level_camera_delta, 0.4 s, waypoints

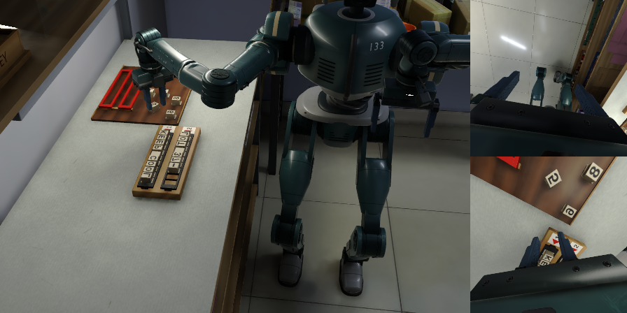R -253 869 1371, 0 100 -1, 84 1 54, 36. L 378 721 1015, 0 100 0, -98 0 19, 110. Base. Camera 1790, -1 62 79, 100 1 0

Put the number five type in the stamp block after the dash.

R473527592501468501500 L500500500 B500500500
